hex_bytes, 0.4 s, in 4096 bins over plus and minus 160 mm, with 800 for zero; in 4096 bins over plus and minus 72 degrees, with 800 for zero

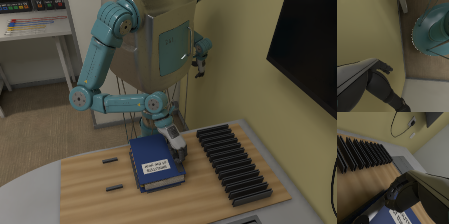R 43 751 613, 0 100 1, 59 1 -81, 18, tips 13 29 124, 24 63 125, 6 62 124. L 151 806 1314, -53 59 61, -65 -75 15, 96, tips 15 12 123, 21 -106 124, 4 -106 125. Base. Camera 1592, 1 66 75, 100 -2 0

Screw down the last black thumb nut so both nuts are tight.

7FD7F47F98057F8905BF37EF7AD80E80183A8057FD82F807800800800800800800000800800800800800800800800800800800800
